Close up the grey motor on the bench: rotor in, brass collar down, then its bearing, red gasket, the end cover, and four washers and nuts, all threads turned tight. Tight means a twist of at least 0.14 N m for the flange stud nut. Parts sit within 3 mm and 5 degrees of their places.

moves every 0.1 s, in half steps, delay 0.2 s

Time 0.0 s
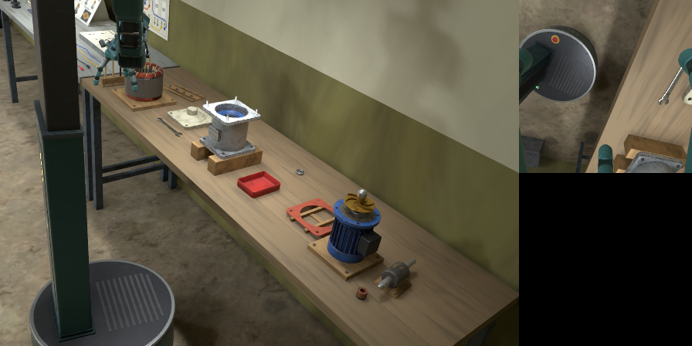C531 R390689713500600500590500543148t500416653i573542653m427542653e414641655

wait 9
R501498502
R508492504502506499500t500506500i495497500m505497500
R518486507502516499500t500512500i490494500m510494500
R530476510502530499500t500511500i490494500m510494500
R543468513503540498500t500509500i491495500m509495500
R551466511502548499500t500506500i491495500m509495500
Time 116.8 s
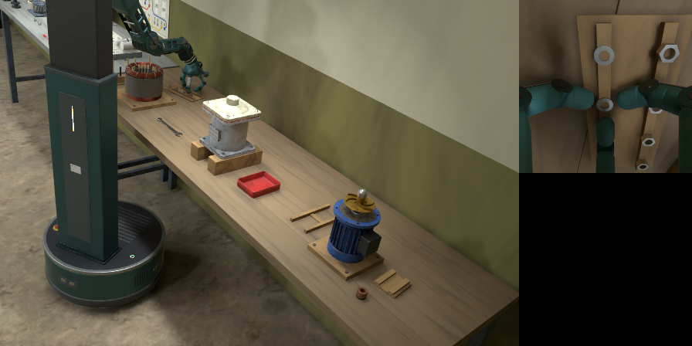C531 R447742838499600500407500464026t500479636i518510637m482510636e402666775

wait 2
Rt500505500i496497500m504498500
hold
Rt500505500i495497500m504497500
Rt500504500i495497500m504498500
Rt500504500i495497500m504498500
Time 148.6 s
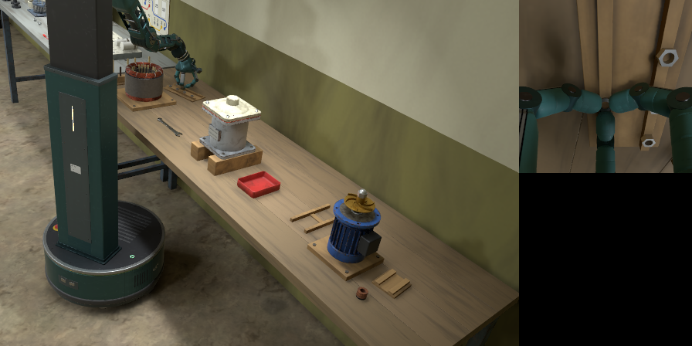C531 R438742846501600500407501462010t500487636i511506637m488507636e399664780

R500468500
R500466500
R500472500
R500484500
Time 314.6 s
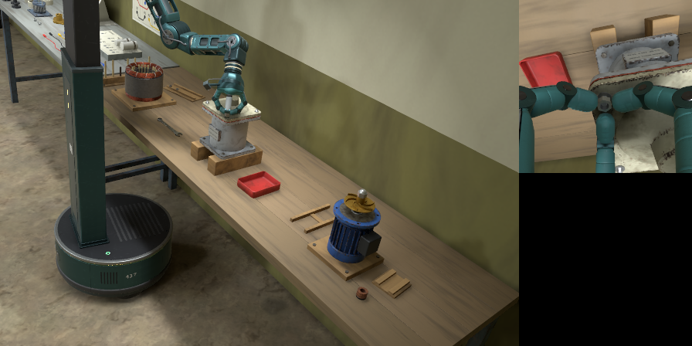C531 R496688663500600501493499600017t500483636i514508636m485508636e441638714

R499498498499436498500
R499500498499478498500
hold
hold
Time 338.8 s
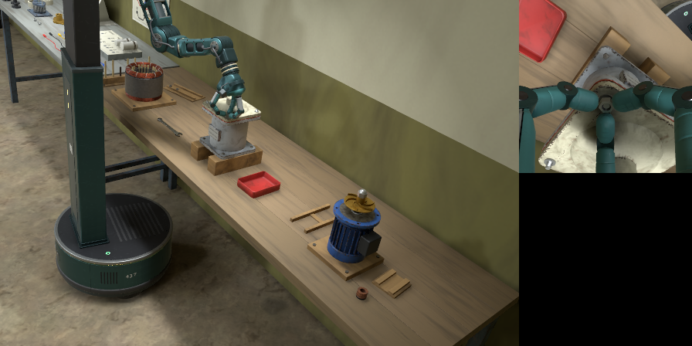C531 R496689663500600501431500572015t500484636i514508636m486508636e432643714

R501500502501612502500t500499500i501500500m504497500
R501502502498618501500t500504497i495497496m506497496
R501502502498618501500t500509493i488493490m511494490
R500502500498618501500t500513490i484490486m515491485
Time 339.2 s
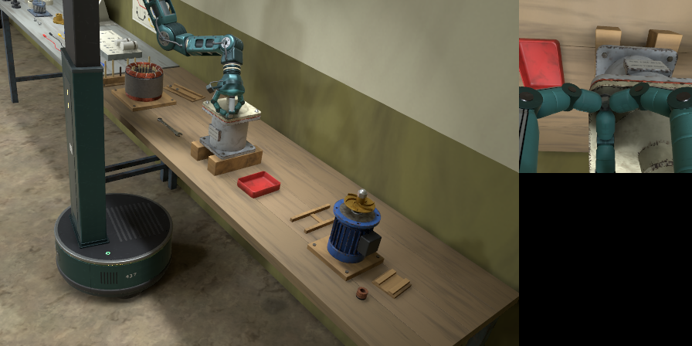C531 R496689663500600501491499600010t500486637i512507637m490506637e438640715

R500502500501618502500i484491487m515491486
R500500500501614502500
R500500500501596502500
R500500500498578501500
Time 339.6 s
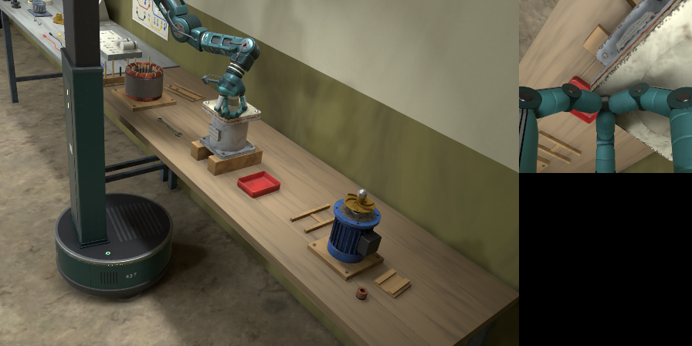C531 R496689663501600501572499570009t500487636i511506636m490506636e450629710

R500500500500570500500
R498500501500550500500
R498500501500524500500
hold
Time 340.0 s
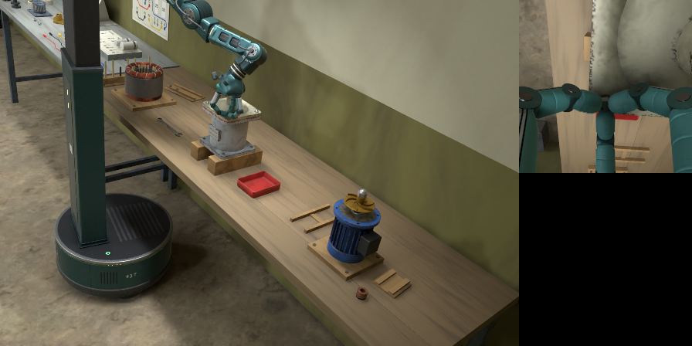C531 R496689663500600500598500519008t500487636i511506636m490506636e459614701

hold
hold
Rt500512492i486491489m514491487
R498500501500496500500t500506496i493495495m507496494
R500500503500490500500t500499500i499500500m501500500
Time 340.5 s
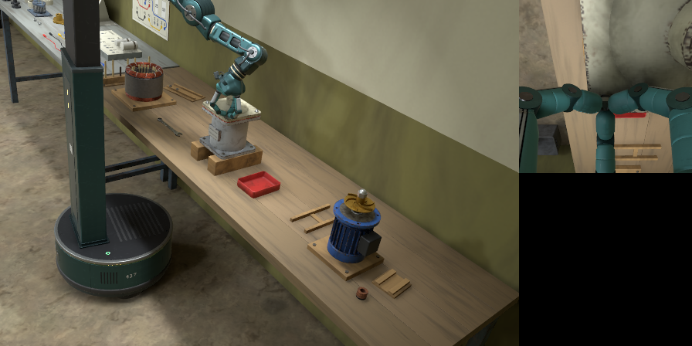C531 R496689663500600500599500513008t500487636i511506635m490506636e461611699

R501500502500462500500i501500500m499500500
R500500500500434500500t500498500i502501500m498501500
R498502501500416500500t500497500i503502500m497502500
R501502502500402500500t500497500i503502500m497502500
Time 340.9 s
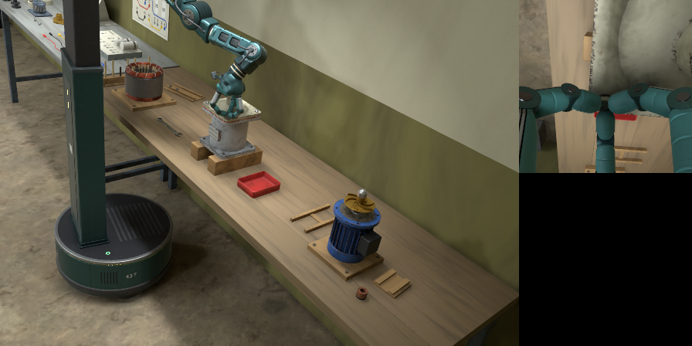C531 R496689663500600501595499532009t500486636i511506636m489506636e459615702

R501500502499392498500t500497500
R498500501499390498500
R497500500499390498500t500499500m499501500
R497500500499390498500t500501500
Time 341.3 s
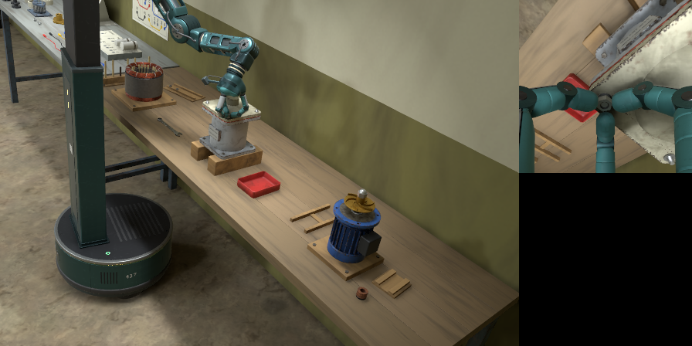C531 R497689663500600501548499588016t500483636i514508636m486508636e449631710

R497500500499388498500t500501500
R499500498500390500500
R499500498497408500500
R500500497497450500500
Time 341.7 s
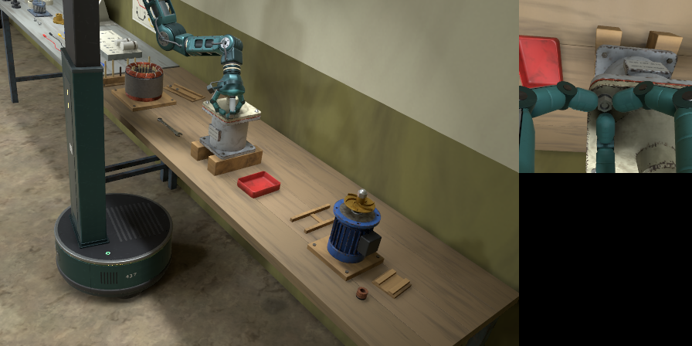C531 R496689663500600501477499597017t500483636i514508636m486508636e437641715

R500500500500484500500
hold
hold
hold
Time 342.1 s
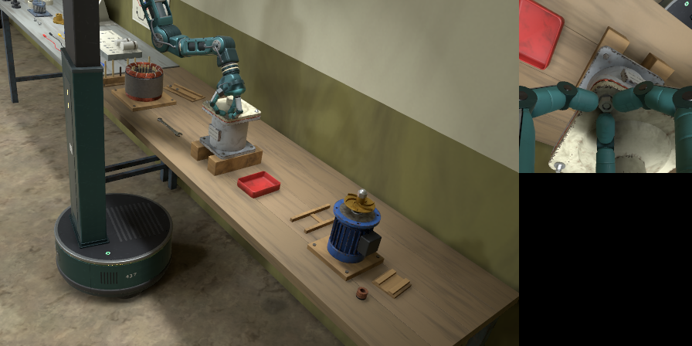C531 R496689663500600500438500579017t500483636i514508636m485508636e433643715

R498500501500502500500t500501500i499500500m501499500
R498502501500512500500t500505500i496498500m504498500
R498502501500550500500
R500500500500588500500t500504500m504498500
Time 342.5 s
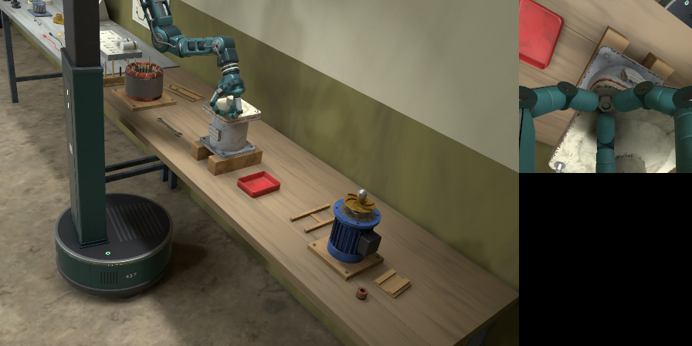C531 R496689663500600500440500580016t500484636i514508636m486508636e433643715

R500500500501606502500t500499500i500500501m504497500
R501500502501610502500t500502499i498499499m503498498
R501502502498612501500t500507495i491495493m508495493
R500502500498612501500t500512492i485491488m513492488
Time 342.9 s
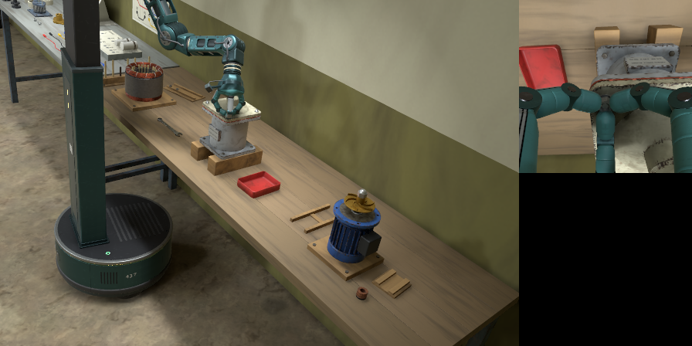C531 R496689663500600501500499600010t500486637i512507637m489506637e439640715

R500500500500610500500t500513491i484491487m515491487
R500500500500608500500
R500500500501594502500
R500500500501578502500
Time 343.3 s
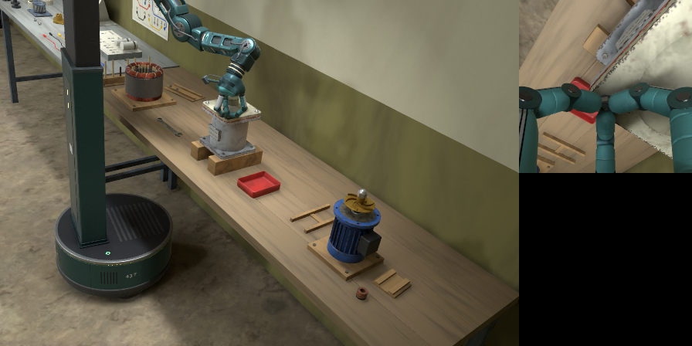C531 R496689663501600500574499568009t500487636i511506636m490506636e451629709

R500500500500568500500
R498500501500546500500
hold
hold
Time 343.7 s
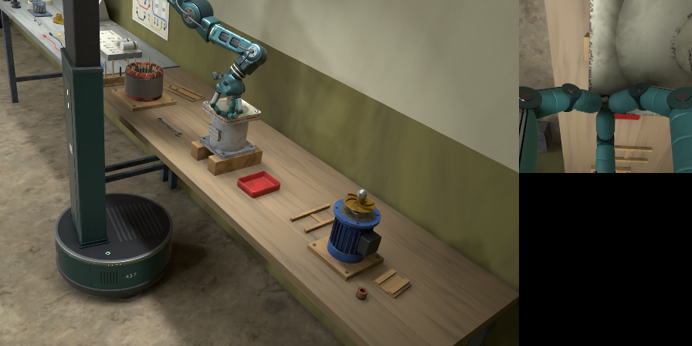C531 R496689663500600500598500522009t500487636i511506636m490506636e460613701

R500500503500498500500t500511492i487492489m513492488
R500500503500490500500t500505497i494496496m506496496
R501500502500462500500t500499500i500500501m500500501
R500500503500434500500i501501500m499501500
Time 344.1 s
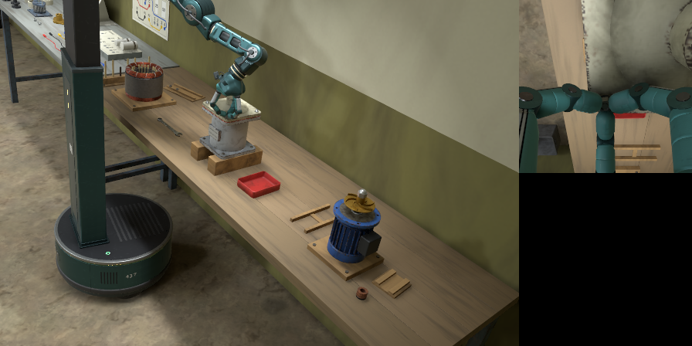C531 R496689663500600500599500514009t500487637i511506636m490506636e461610699

R500500503500416500500t500497500i502501500m498501500
R500502503500402500500t500497500i503502500m497502500
R500502500499392498500t500497500m497502500
R499500498499388498500t500497500
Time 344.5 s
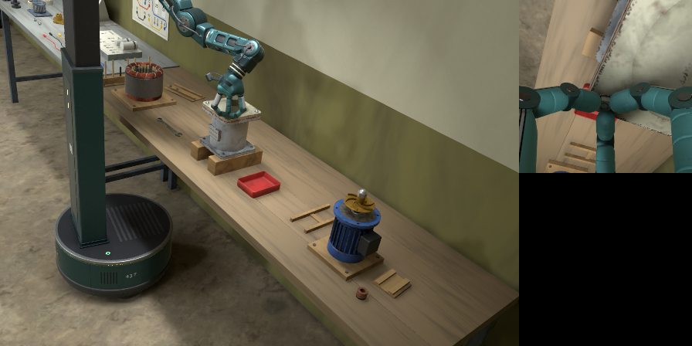C531 R496689663500600501584499554011t500485637i512507636m488507637e455623706

R497500500499388498500
R497500500499390498500t500500499
R498500501499390498500t500501500
R500500500499390498500i501500500
